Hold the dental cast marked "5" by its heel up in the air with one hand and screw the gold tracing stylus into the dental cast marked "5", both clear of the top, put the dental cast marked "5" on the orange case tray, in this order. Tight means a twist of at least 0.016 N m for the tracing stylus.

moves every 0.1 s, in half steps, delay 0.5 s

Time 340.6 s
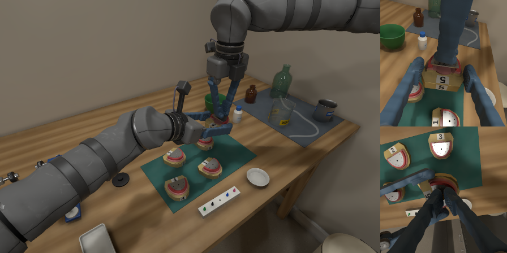C538 R522578369500600500588500548002e605510361 L520583368568539562567500426066e435552254

R500500500500640500500
R500500500500642500500
R500500500500642500500
R500500500500640500500
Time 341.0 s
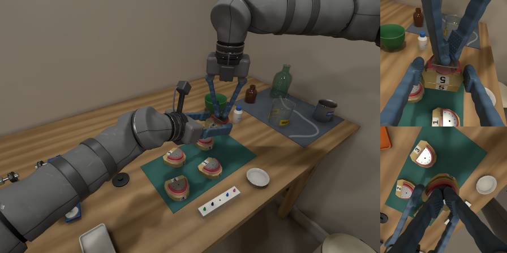C538 R522578369500600500596500473002e605515361 L520583368568539562567500426066e435552254

R500500500500638500500e493538497
R500500500500624500500
R500500500500604500500
R500500500500568500500 L500500500500500500500
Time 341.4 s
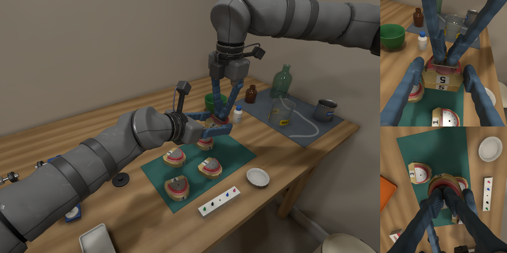C538 R522578369500600500551500414002e605519361 L520583368568539562567500426066e435552254

hold
hold
hold
R500498500500502500500
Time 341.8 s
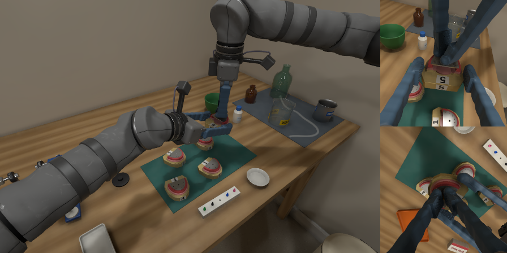C538 R522578369500600501481501402002e604524361 L520583368568539562567500426066e435552254

hold
hold
R500500500500500500510
R500500500500500500506
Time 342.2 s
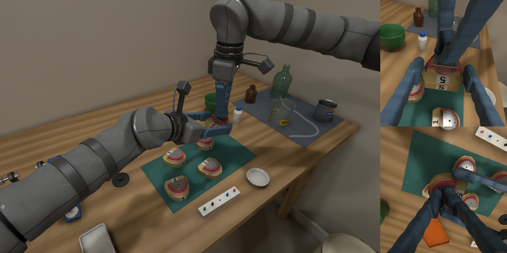C538 R522578369500600500460501409002e604527361 L520583368568539562567500426066e435552254

hold
hold
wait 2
R500500500500496500500
R500500500500474500500
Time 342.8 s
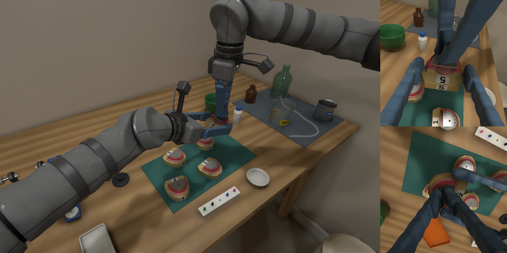C538 R522578369500600500459501409003e604527361 L520583368568539562567500426066e435552254

R500500500500446500500
R500500500500414500500
R500500500498388500500
R500500500498372500500
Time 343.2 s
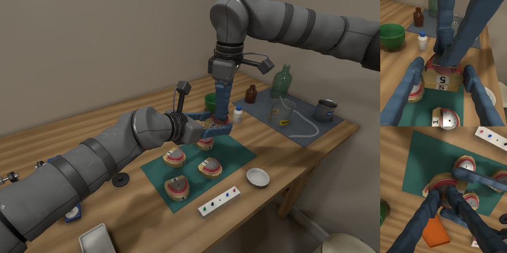C538 R522578369500600500459501409012e604527361 L520583368568539562567500426066e435552254

R500498500500364500500
R500500500500360500500
R500498500500360500500
R500500500500360500500e502474500
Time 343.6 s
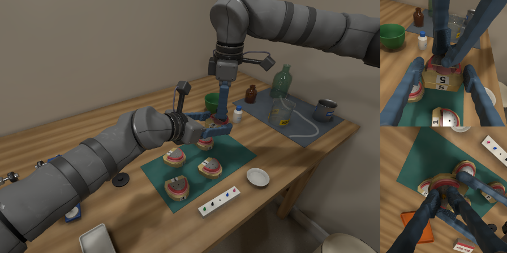C538 R522578369500600500488501401012e604525361 L520583368568539562567500426066e435552254

R500500500500360500500e502476500
R500500500500360500500e502476500
R500500500500360500500e502474500
R500500500500360500500e500474498
